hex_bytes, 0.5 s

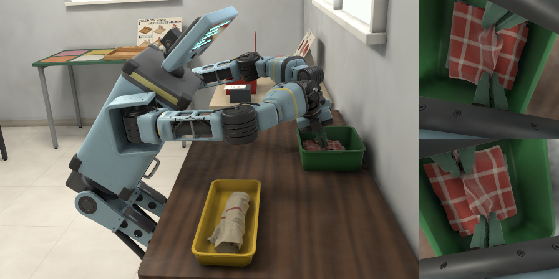R 357 571 1414, 36 93 10, 93 -34 -16, 4. L 352 569 1501, 9 99 -14, -99 11 11, 4. Base. Camera 645, -2 35 93, 100 6 0

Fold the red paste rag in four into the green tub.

7F67F180F7F17ED807FDC7F780B8387DB800809F65800800800
